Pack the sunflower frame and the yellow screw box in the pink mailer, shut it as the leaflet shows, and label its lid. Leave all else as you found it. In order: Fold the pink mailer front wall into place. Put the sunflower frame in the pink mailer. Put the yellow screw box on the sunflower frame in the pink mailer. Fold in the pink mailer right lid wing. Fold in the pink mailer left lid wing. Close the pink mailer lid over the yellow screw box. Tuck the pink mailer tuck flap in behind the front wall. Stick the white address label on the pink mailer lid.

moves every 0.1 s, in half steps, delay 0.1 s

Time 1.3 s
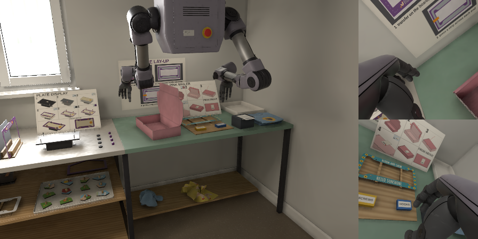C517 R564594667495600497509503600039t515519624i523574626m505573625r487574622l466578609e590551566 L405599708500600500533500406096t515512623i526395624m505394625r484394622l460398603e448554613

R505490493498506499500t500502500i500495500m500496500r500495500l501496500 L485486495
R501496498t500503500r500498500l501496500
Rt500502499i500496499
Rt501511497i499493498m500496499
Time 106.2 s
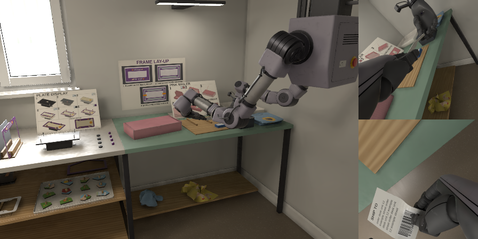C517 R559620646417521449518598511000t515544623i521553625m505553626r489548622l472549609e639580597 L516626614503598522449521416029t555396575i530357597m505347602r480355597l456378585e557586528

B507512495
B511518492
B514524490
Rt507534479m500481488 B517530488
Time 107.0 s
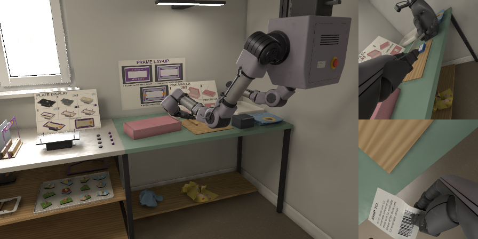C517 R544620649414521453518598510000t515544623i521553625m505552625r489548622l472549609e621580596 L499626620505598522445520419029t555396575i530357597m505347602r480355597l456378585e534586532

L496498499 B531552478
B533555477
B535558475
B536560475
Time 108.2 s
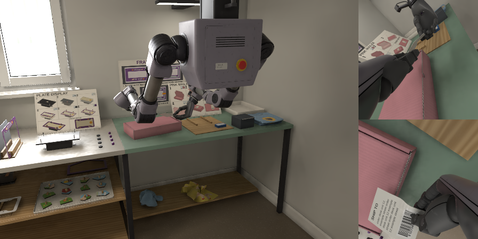C517 R485620668406521474520598506000t515544623i521553625m505552625r489548622l472549609e549580599 L436626650509598520428521434029t555396575i530357597m505347602r480355597l456378585e451586556

B530550479
B527546480
B524540483
B521536485
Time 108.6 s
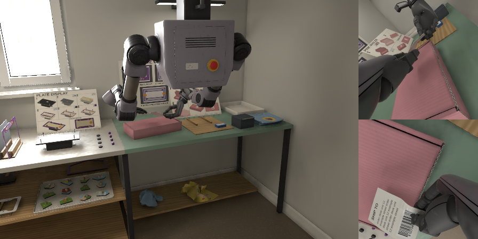C517 R469619676404521480520598505000t515544623i521553625m505552625r489548622l472549609e529580603 L419626661510598519424520438029t555396575i530357597m505347602r480355597l456378585e428586566

B518530487
B514525489
Rt507534480m500481487 B510518492
B507512495
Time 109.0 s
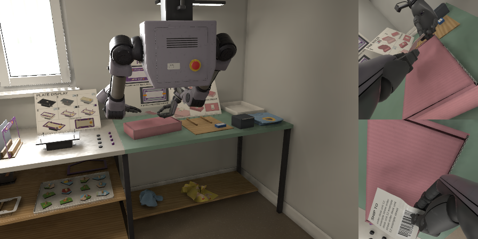C517 R460620682404521484520598504000t515544623i521553625m505552625r489548622l472549609e517580606 L409626668511598519422520441029t555396575i530357597m505347602r480355597l456378585e414586574

B504506498
hold
hold
hold
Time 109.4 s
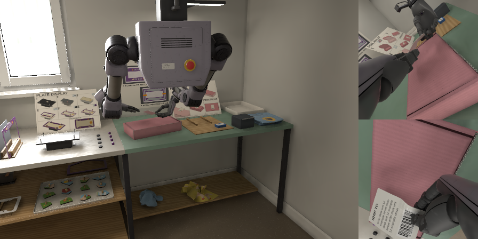C517 R458620683403521485521598504000t515544623i521553625m505552625r489548622l472549609e514580607 L406626670512598519421521442029t555396575i530357597m505347602r480355597l456378585e410586575

hold
hold
R499506504494500498500 L503502503
R495512507489500494500 L507502509
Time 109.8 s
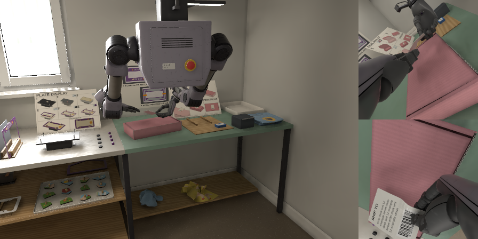C517 R458620683403521485521598504000t515544623i521553625m505552625r489548622l472549609e514580607 L407626670512598519421521442029t555396575i530357597m505347602r480355597l456378585e411586575

R494514511486498491500 L511504517
R491518512483498489500t505527486i498481491m500485491 L514506520
R491520512483500489500t502509496i499493497m500495497 L518508521502498501500
R493516508484500490500t500499500i500501500m500501500 L520510520
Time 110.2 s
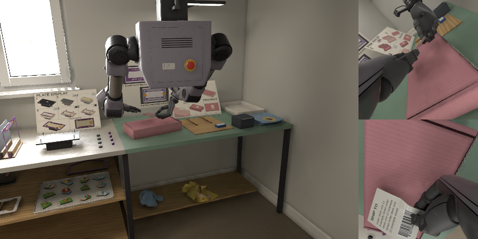C517 R457623685405524481526596493000t515544623i521553625m505552625r489548622l472549609e512574614 L409627673512598519421521442029t555396575i530357597m505347602r480355597l456378585e413585578

R497512503488500493500r500501500l500501500 L521512514
R499508502493500495500i500501500r500502500l500502500 L519512511
R500506500495500496500t500499500i500501500m500500499 L517512511
Rt500498500i500503500m500503500r500504500l499504500 L518510509
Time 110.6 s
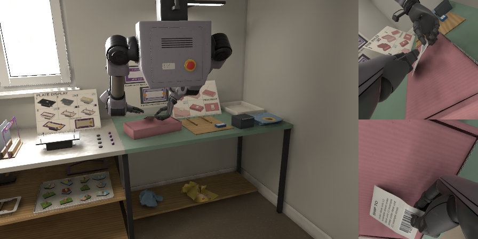C517 R456626686406527479531594485000t515542623i521555625m505554626r489548622l471549609e511566621 L413629676511597519422521441029t555396575i530357597m505347602r480355597l456378585e416584581

Rt500492500i501507499m500508499r499509500l498508500 L514510507
R500500500499500497500t500488501i501512500m500510500r499514501l498512500 L511508506
Rt500490501i501512500r499511500l498509500 L507504505
R499498502500500500500i501509500r499508500l499506500 L505502504
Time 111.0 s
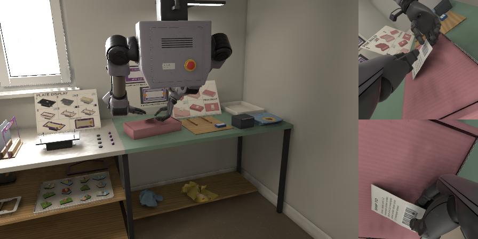C517 R456627686407528478532593483010t515536623i522561624m505561625r488557622l470557609e511565622 L416631678511597520422521442029t555396575i530357597m505347602r480355597l456378585e419583582

Rl499505500 L502502501
R500500500i500502500
Ri500500501
Ri500499501
